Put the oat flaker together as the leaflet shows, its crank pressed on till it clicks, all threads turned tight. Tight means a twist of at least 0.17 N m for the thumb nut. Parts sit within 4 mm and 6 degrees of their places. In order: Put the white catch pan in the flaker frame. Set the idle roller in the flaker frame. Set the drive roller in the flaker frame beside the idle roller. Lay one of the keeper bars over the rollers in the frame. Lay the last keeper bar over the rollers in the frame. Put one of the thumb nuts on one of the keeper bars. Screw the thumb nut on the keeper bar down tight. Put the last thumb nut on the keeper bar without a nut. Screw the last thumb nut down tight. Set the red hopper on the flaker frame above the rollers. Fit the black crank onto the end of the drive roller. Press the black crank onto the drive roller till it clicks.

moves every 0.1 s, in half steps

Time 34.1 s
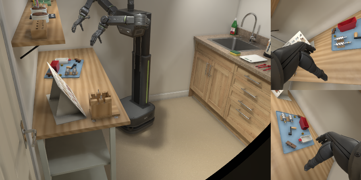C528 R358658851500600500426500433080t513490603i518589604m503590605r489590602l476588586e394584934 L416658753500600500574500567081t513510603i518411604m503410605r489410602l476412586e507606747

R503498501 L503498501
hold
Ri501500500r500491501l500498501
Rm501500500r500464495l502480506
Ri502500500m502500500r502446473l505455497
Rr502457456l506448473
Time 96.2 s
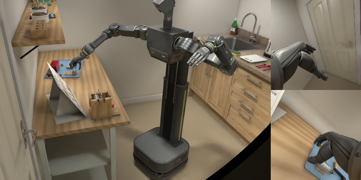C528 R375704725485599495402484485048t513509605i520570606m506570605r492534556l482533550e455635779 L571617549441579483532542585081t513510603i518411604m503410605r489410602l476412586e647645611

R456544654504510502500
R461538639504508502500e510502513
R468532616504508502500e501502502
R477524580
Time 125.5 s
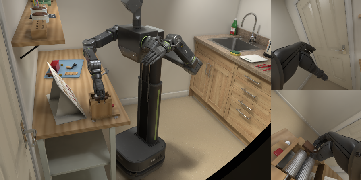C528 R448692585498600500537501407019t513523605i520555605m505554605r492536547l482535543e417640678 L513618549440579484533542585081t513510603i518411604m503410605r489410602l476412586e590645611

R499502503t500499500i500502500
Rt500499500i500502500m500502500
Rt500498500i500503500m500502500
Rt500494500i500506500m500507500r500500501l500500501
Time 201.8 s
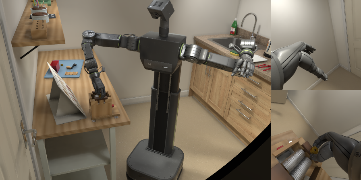C528 R447689585500600500554500416026t511519604i520557604m505558605r492535548l481534543e418624673 L621618518453579460493542590081t513510603i518411604m503410605r489410602l476412586e664645607

Rt501497500i500504501l500499502
Rt501499500i500503500r500499505l501499505
Ri500502500r500500504l501499504
hold
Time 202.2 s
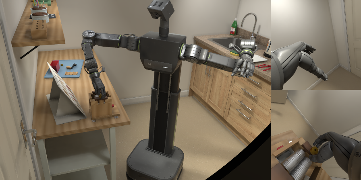C528 R447689585500600500554500416033t512516604i520562605m505563605r492533553l482533548e418624673 L621618518453579460493542590081t513510603i518411604m503410605r489410602l476412586e664645607

Rr500500502
Rr500500502l500500501
Rl500500501
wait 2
R501498502500490500500
R499498503500474500500
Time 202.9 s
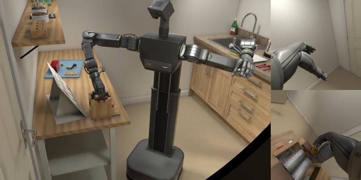C528 R447689585500600500554500416034t512516604i520562605m505563605r492534555l482533550e418624673 L621618518453579460493542590081t513510603i518411604m503410605r489410602l476412586e664645607

R499500503500448500500
R498500501500422500500
R500500500500406500500e500500434
R502498499499400498500t501502500i500498500m500498500
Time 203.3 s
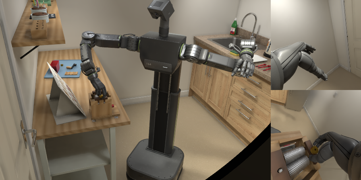C528 R447689585499600501576501435034t512516604i520562605m505563605r492534555l482533550e418625667 L621617518453579460493542590081t513510603i518411604m503410605r489410602l476412586e664645607

R503496501499414498500t501508500i500492500m500492500
R503496501499436498500t500504500i500496500m500496500
R501498502499464498500t500507499m500498499r500500499
Rt500501500i500499500m500498500r499500500
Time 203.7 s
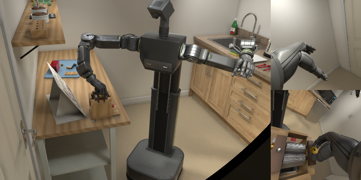C528 R447689585500600500597500476024t513521604i520557605m505558605r492534555l482533550e418625659 L621618518453579460493542590081t513510603i518411604m503410605r489410602l476412586e664645607

R499500503500494500500t500499500i500496500m500496500r500500501
Rr500500501
R501500502500506500500i500496500m500496500
R499498503500516500500t500507499i500498499m500498499r500500499
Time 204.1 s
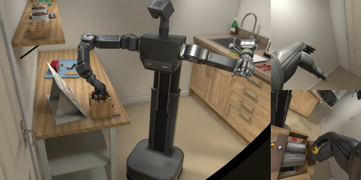C528 R448689585500600500598500478021t513520604i520554605m505554605r492534556l482533550e418625658 L621618518453579460493542590081t513510603i518411604m503410605r489410602l476412586e664645607

R499498503500532500500t501515496i499495498m500495497r500500497l500500498e498494527
R499498503500546500500t501515496l501500498
R499500503500558500500t502515496i499494498m500494498
R501498502498566501500i499493498r500500498l501501498
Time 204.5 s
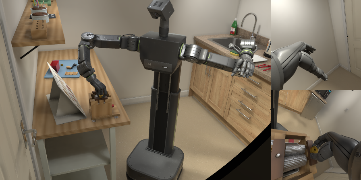C528 R447689585500600501591500458017t511523604i520554605m505553604r492534553l483533548e418624663 L621618518453579460493542590081t513510603i518411604m503410605r489410602l476412586e664645607

R502498503498570501500t504512497r500500498
R502498503498570501500t505514496i499492498m499494498r500500498l500500498e501492547
R502498503499564498500t506517495m499493497r500500498l500500498
R502498503499554498500t508519494i498491497m499492496r500500498
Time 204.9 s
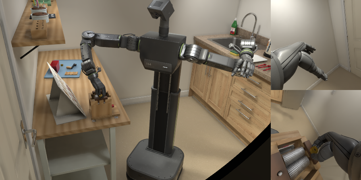C528 R447689585500600500569500427016t508524603i520552605m505553604r492534551l482533546e418624670 L621617518453579460493542590081t513510603i518411604m503410605r489410602l476412586e664645607

R502498503499540498500t509519494r500500498l500500498
R502498503500526500500t510518494m500492497r500501498l500501498e500508512
Rt511518494
Rt509514496i499494498m500494498
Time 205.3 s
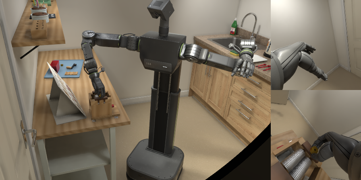C528 R447689585500600500555500416015t507524603i520552605m505553604r492534548l482534543e418624673 L621617518453579460493542590081t513510603i518411604m503410605r489410602l476412586e664645607

Rt503505499i500498499m500498499r500499500l500499501
Rt500499500i500501500m499500500r500499501l500499501
Rt500499500i500501500m500501500
Rt501498500i500502500m500502500
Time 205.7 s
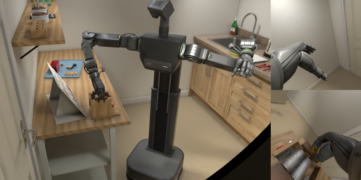C528 R447689585500600500554500416019t506522604i520553605m505554605r492533549l482533544e418624673 L621618518453579460493542590081t513510603i518411604m503410605r489410602l476412586e664645607

Rt501498500i500503500m500502499
Rt502495500i500506500m500506500r500500501l500500501
Rt504494501i500507501m500506501r500500503l501499502
Rt504496501m500505501l500500504
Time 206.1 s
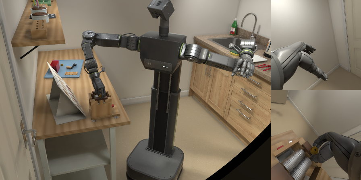C528 R447689585500600500554500416029t508518604i520559605m505559605r492533550l482533545e418624673 L621618518453579460493542590081t513510603i518411604m503410605r489410602l476412586e664645607

Rt504498501l500500503
Ri500501500m500502500r500500502l500500502
Ri500501500l500500501
Rr500500502l500500501
Rl500500501
Rl501500501
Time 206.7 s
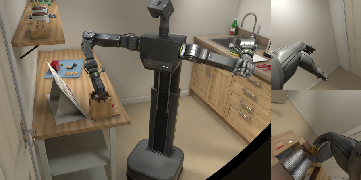C528 R447689585500600500554500416034t512516605i520562605m505563605r492533555l482533549e418624673 L621618518453579460493542590081t513510603i518411604m503410605r489410602l476412586e664645607

Rr500501501
Rl500500501
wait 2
R499498503500490500500
R499498503500476500500
R499500503500448500500
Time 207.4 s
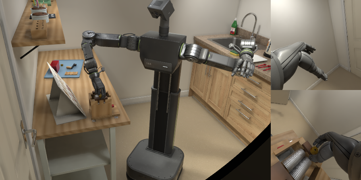C528 R447689585500600500558500418034t512516605i520562605m505563605r492534555l482533550e418625673 L621618518453579460493542590081t513510603i518411604m503410605r489410602l476412586e664645607

R498500501500424500500
R500498500499404498500
R502498499499400498500t501504500i500497500m500497500
R503498501499414498500t501509500i500491500m500492500e504500434
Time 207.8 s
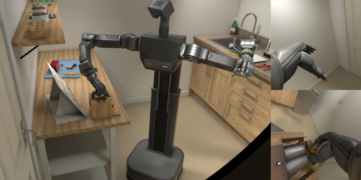C528 R447689585500600501588501452033t512517605i520562605m505562605r492534555l482533550e418626665 L621618518453579460493542590081t513510603i518411604m503410605r489410602l476412586e664645607

R503498501497438499500t501503500i500498500m500498500
R501498502497464499500t501509498i499495499m500496499r500500499l501500499
Rt499500500i500495500m501496500r499500500l501500500
R499498503500494500500t499500500i500495500
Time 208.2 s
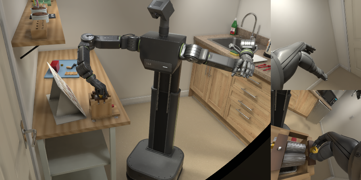C528 R447689585500600500597500477021t514522605i520555605m505556605r492534555l482533550e418625659 L621618518453579460493542590081t513510603i518411604m503410605r489410602l476412586e664645607

Ri500497500m500496500r500500501
R501498502500506500500t500506498m500499499
R501500502500516500500t501512497i499496498m499497498r500500498l500500498
R499500503500532500500t501517495i499494498m500496498
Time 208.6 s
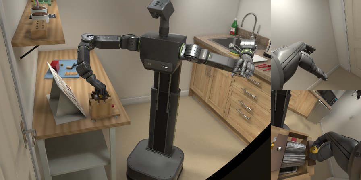C528 R447689585500600500597500475019t513522604i520553605m505554605r492534555l482533550e418626659 L621618518453579460493542590081t513510603i518411604m503410605r489410602l476412586e664645607

R499498503500546500500i499494498m500495498
R501498502500558500500i499493498r500500498l501500498
R501498502500566500500t503515496m499493498r500500498
R501498502500570500500r500500498l501500498e501490547
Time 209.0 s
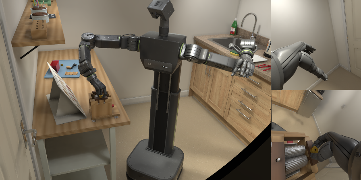C528 R447689585500600500586500450017t510524604i520552605m505555605r492534552l483533547e418626665 L621617518453579460493542590081t513510603i518411604m503410605r489410602l476412586e664645607

R500498500500570500500t506517495i498493498m499492497r500500498l500500498
R500498500497564499500t508518494i498492497m500492496r500500498
R502498499497554499500t509519494i498491497m500491496r500500498l500500498
R501498502499540498500i498489497m500492497r500500498
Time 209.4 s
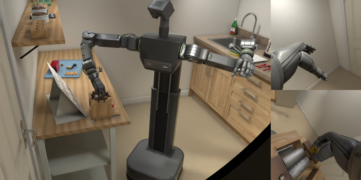C528 R447689585500600500563500423015t509524604i520553605m505552604r492534550l482533545e418624671 L621618518453579460493542590081t513510603i518411604m503410605r489410602l476412586e664645607

R502498503500526500500t510520494m500494498r500501498l500501498
R503498505500514500500t510520493i497490496
Rt509515495i498492497m500495498
Rt503505499i499497499m500498499r500499500l500500501
